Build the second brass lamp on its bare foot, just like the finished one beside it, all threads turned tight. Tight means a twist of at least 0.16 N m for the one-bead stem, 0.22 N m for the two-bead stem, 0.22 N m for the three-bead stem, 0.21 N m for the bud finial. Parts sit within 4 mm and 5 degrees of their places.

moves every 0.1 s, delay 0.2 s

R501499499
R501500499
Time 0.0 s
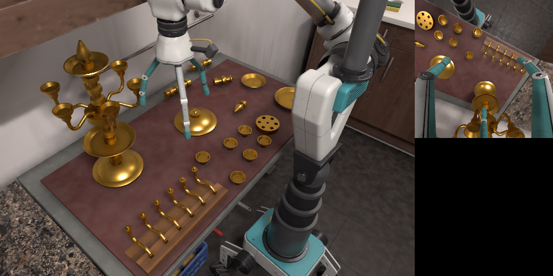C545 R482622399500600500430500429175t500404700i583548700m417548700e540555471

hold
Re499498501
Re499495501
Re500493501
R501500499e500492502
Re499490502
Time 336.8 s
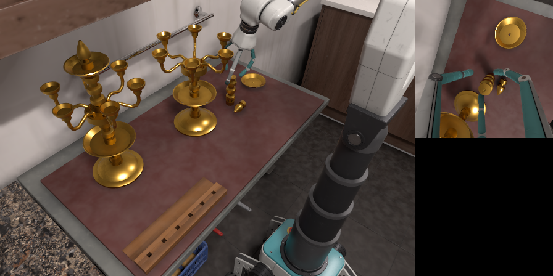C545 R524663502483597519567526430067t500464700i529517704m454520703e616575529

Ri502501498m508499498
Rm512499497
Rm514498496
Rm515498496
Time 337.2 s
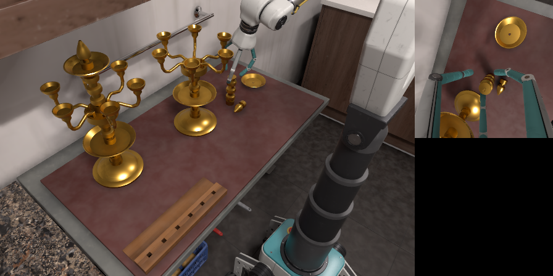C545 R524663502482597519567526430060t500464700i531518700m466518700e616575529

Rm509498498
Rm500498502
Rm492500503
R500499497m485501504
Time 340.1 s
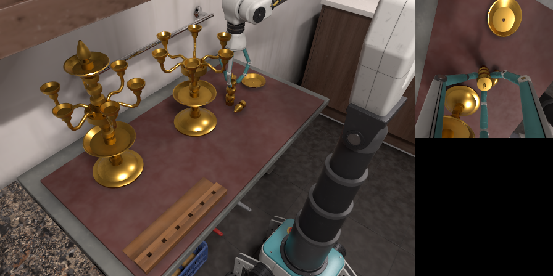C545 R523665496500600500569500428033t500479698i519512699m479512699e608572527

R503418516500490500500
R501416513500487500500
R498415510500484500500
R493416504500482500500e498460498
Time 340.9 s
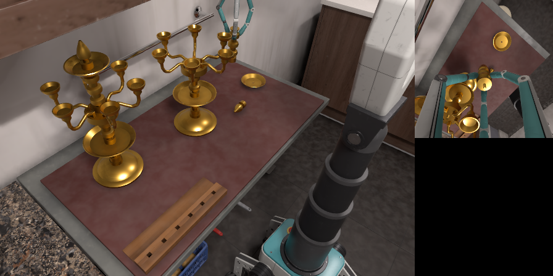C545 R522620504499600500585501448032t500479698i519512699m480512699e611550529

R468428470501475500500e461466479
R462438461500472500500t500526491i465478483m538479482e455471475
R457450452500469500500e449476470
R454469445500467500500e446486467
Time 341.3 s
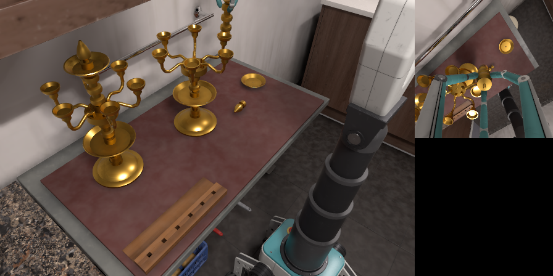C545 R513593497499600501597501475032t500479698i519512699m480512699e597535522

R453491440500466500500e447498467
R458515441500469500500e452511471
R465534447500474501500e461521478
R476542460500481501500e473523486
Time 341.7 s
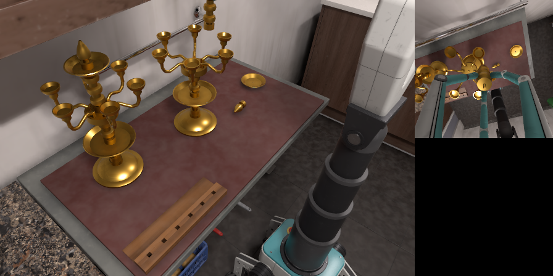C545 R498584480500600500599500513033t500479698i519512699m480512699e579532510

R486539474500488501500e484522493
R495528486e492517498
R499514493e497510500
Re499504500
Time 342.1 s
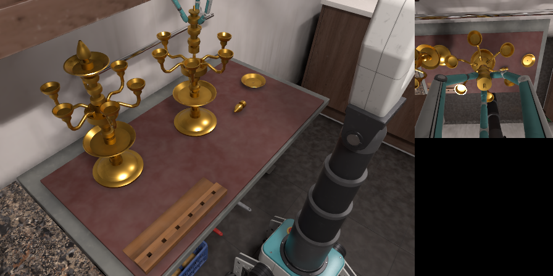C545 R489598467499600500594501533032t500479698i519512699m480512699e572539507

hold
hold
hold
hold
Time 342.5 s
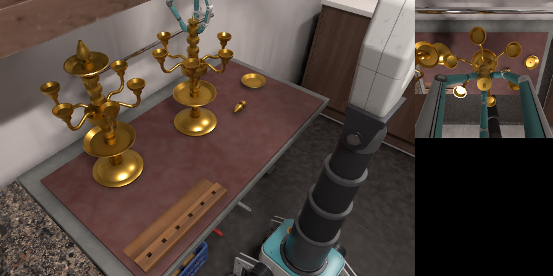C545 R489601467499600500594501534032t500479698i519512699m480512699e572540507

hold
R500497498501500499500
R500499498502500498500
R500500498502500497500
R500501498
R500501498
R500502498
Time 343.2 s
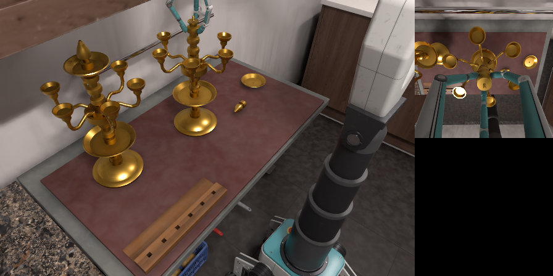C545 R489601467501600501594499534032t500479698i519512699m480512699e571540506

R500503498
R500503498i464478482
R500503498
R501503498
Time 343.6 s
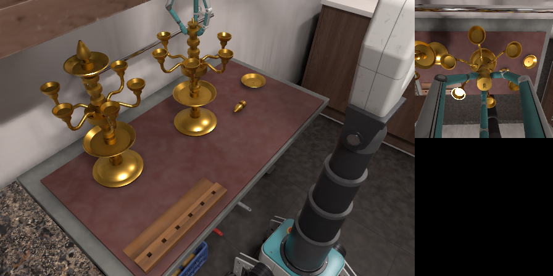C545 R489603467502600501594498534032t500479698i519512699m480512699e570541505

R501503498
hold
hold
R500497498
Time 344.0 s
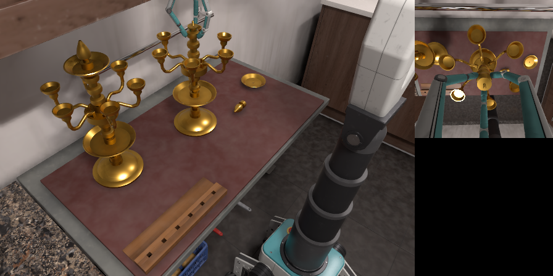C545 R489605467502600501594498534033t500478698i519512699m480512699e570542506

Rt500525492
hold
R501497498
hold
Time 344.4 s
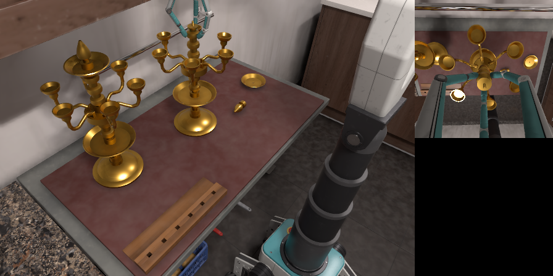C545 R489605467502600501594498534033t500478698i519512699m480512699e570542506

hold
R501497498500523501500t500524493i465480484m536481484
R501497498500547501500t500522494i468482486m533482486
R502497499500567502500t500520494i470483487m530483487e503495502
R502498499500573501500t500519494i472485488m528484488e505491502
R501498499500575501500t500517495i474486489m526486489
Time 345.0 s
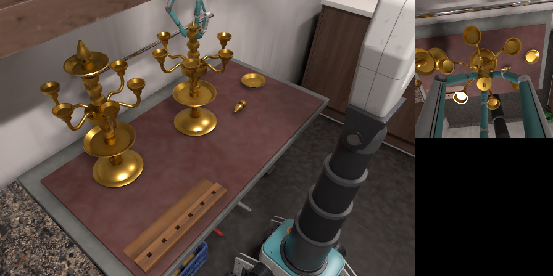C545 R489605467501600501599499515033t500478698i520512699m480512699e571542506

R501498498500576501500t500516495i475487490m525487490e503489500
R501498498500576500500t500516496i476488491m524487491
R501498498500576500500t500515496e502488498
R500498498500576500500
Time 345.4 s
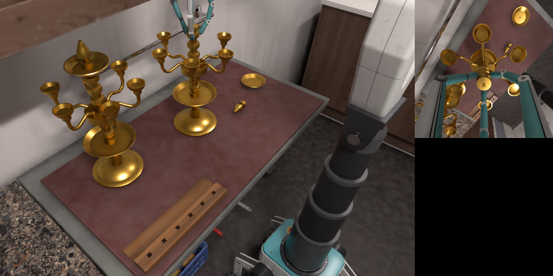C545 R489605467500600500570500429033t500477699i520512699m480512699e572538507

R500498498500576500500i477488491m523488491e502487497
R500498498500575500500t500515496
R500498498500575500500t500514496i478489491e502486497
R500498498500575500500m522488491
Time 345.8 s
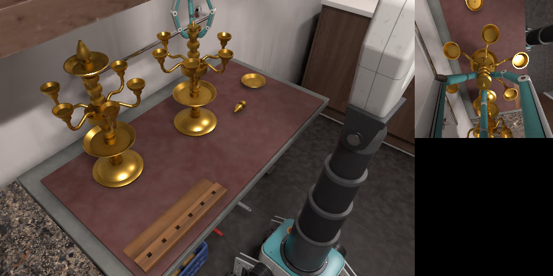C545 R489605467500600500503500400033t500477699i520512699m480512699e573535506

R500498498500576500500e502485496
R501499498500576500500
R501498498500576500500t500515496i476488491m523487491e502484495
R500498498500576500500e502483494
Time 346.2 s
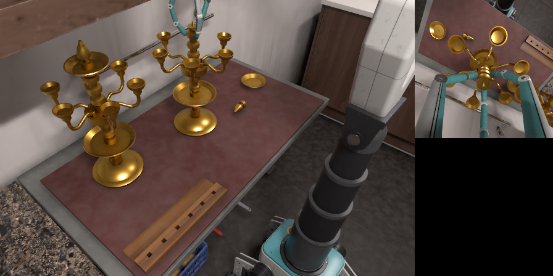C545 R489605467500600500427500431034t500477699i520512699m480512699e573531505

R500498498500576500500
R500499499500576500500e503482493
R501499499500576500500
R500499499500575500500e502480490
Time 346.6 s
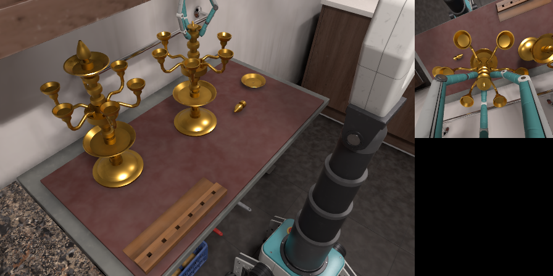C545 R489605467500600500402500521034t500477699i520512699m480512699e574524502

R501499498500575500500
R501499498500575500500
R501499498501576500500e500479486
R500499498501576500500
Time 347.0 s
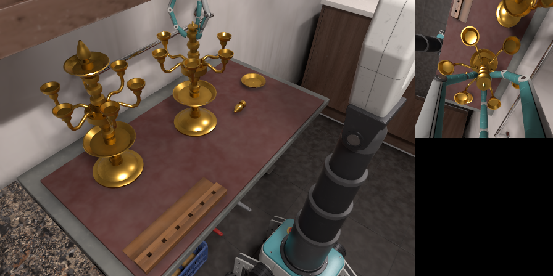C545 R489605467500600500451500587034t500477699i520512699m480512699e574517499

R500499498501572500500e499478483
R501499498500552500500
R501499499500529500500
hold
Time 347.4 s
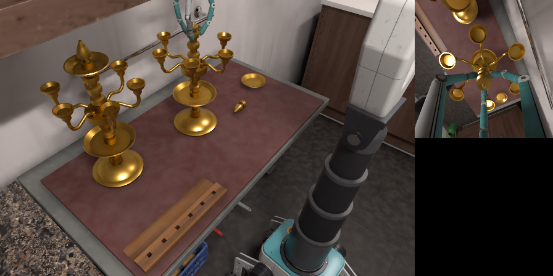C545 R489605467500600500532500595034t500477699i520512699m480512699e574510494

hold
hold
hold
R500497498
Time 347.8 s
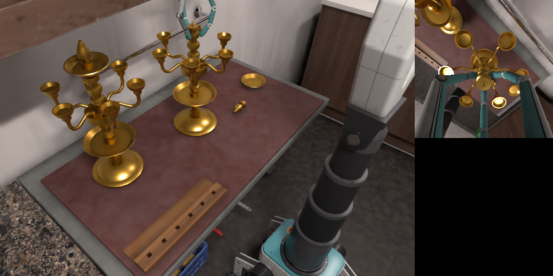C545 R489605467500600500547500588033t500477699i520512699m480512699e575509494

hold
hold
hold
R501497498
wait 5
Rt500516496m522486491
hold
R501499498t500513497i480491493m518489494
R501500498t500505499i493496498m507496498
R501501498t500499500i501500500m500501500
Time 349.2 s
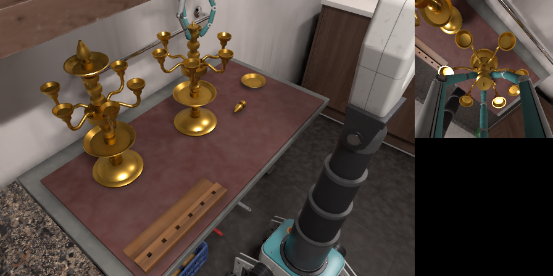C545 R489605467500600500547500588033t500477699i520512699m480511699e575509494

Ri501501500m499501500
R500501498500498500500t500499500i501501500m499501500
R500501498500479500500t500498500i501501500m498501500
R500500499500456500500t500497500i502502500m497502500
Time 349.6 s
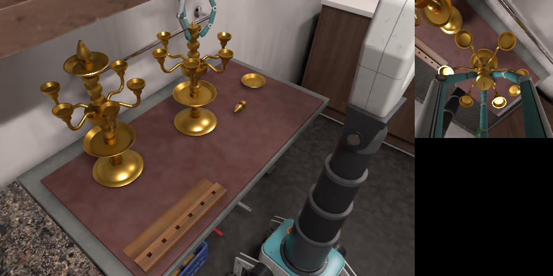C545 R489605467500600500546500589038t500475699i522513699m478513699e575510494

R500500499500438500500e499520514
R500500499500430500500t500498500i502501500
R500499498501427500500m499501500
R500499498501426500500t500499500i501500500e499522513
